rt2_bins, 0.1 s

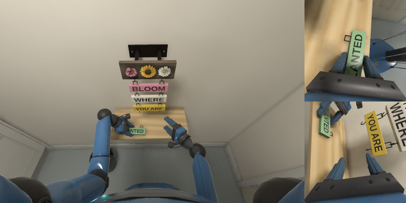R 466 -84 995, 78 57 -24, 28 2 96, 64. L 474 137 878, -1 -55 -84, -100 3 0, 52. Base. Head 0 53. Camera 105 0 1679, 61 0 -80, 0 -100 0

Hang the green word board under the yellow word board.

0 128 128 128 128 128 128 81 128 128 129 128 128 128 222 128 128 128 128 128
